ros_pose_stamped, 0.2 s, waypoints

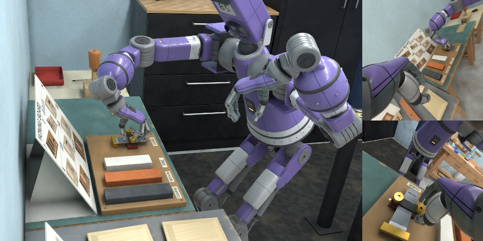R 507 -64 61, 0 2 -100, -94 33 1, 34, tips 15 22 125, 23 71 125, 6 71 125, -10 40 66. L 421 382 341, 0 0 -100, -65 76 0, 30, tips 15 -24 124, 21 -69 126, 4 -69 125, -12 -70 122. Base. Camera 1142 1139 834, -51 -73 -45, -85 53 9
right_pose: {position: {x: 0.5068, y: -0.0641, z: 0.0607}, orientation: {x: -0.579, y: 0.815, z: 0.007, w: 0.004}}
right_gripper: {position: 0.0340}
right_thumb: {thumb_x: 0.0152, thumb_y: 0.0222, thumb_z: 0.1248}
right_index: {index_x: 0.0233, index_y: 0.0712, index_z: 0.1252}
right_middle: {middle_x: 0.0058, middle_y: 0.0711, middle_z: 0.1254}
right_ring: {ring_x: -0.0099, ring_y: 0.0402, ring_z: 0.0661}
left_pose: {position: {x: 0.4213, y: 0.3820, z: 0.3409}, orientation: {x: -0.346, y: 0.938, z: 0.000, w: 0.001}}
left_gripper: {position: 0.0301}
left_thumb: {thumb_x: 0.0149, thumb_y: -0.0239, thumb_z: 0.1243}
left_index: {index_x: 0.0209, index_y: -0.0689, index_z: 0.1256}
left_middle: {middle_x: 0.0041, middle_y: -0.0693, middle_z: 0.1253}
left_ring: {ring_x: -0.0124, ring_y: -0.0695, ring_z: 0.1217}
base: {forward: 0.0000, left: 0.0000, turn_left: 0.000}

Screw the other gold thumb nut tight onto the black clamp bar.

right_pose: {position: {x: 0.5069, y: -0.0644, z: 0.0597}, orientation: {x: -0.765, y: 0.644, z: -0.002, w: 0.001}}
right_thumb: {thumb_x: 0.0144, thumb_y: 0.0216, thumb_z: 0.1248}
right_middle: {middle_x: 0.0058, middle_y: 0.0720, middle_z: 0.1254}
right_ring: {ring_x: -0.0099, ring_y: 0.0405, ring_z: 0.0660}
left_pose: {position: {x: 0.4212, y: 0.3819, z: 0.3405}, orientation: {x: -0.346, y: 0.938, z: 0.000, w: 0.000}}
left_gripper: {position: 0.0302}
left_thumb: {thumb_x: 0.0150, thumb_y: -0.0238, thumb_z: 0.1243}
left_index: {index_x: 0.0209, index_y: -0.0690, index_z: 0.1257}
left_middle: {middle_x: 0.0041, middle_y: -0.0693, middle_z: 0.1254}
left_ring: {ring_x: -0.0124, ring_y: -0.0696, ring_z: 0.1217}
base: {forward: -0.0001, left: 0.0002, turn_left: 0.000}
